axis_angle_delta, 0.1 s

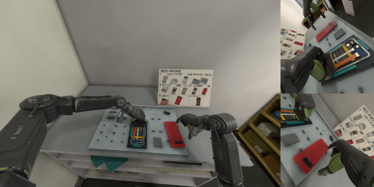R 422 -218 73, 1 1 -100, 90 43 1, 61, tips 15 -5 124, 15 98 125, 6 44 74, -10 40 66, -22 39 59. L 465 40 25, 2 -1 -100, -6 100 -2, 13, tips 17 -27 104, 18 -67 105, 6 -43 74, -10 -40 66, -21 -39 60. Base. Camera 103 7 560, 79 6 -61, 7 -100 0

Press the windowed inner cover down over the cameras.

right position: 0.1 0.0 -0.1; rotation: 0.15 0.99 -0.02 0.2; gripper: 6.1; thumb: 0.0 0.1 0.0; index: 0.0 0.1 0.0; middle: 0.0 0.0 0.0; ring: 0.0 0.1 -0.1; little: 0.1 0.0 0.0
left position: -0.3 0.3 -2.1; rotation: 0.65 0.75 -0.15 1.0; gripper: 0.8; thumb: 0.1 -0.6 0.0; index: 0.1 0.5 0.0; middle: 0.0 0.0 -0.2; ring: 0.0 0.0 -0.2; little: 0.0 0.0 -0.2
base: 0.0 0.0 0.0
